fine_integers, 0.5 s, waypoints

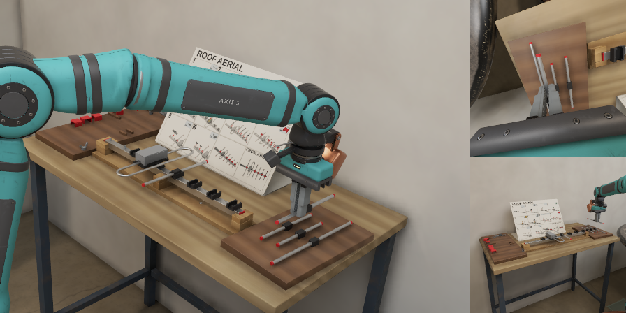R 710 149 111, 1 0 -100, -56 83 0, 6. Camera 336 -895 731, 19 89 -42, 98 -18 8
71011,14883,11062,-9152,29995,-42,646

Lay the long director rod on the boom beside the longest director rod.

55491,30072,11843,-9669,29877,40,46
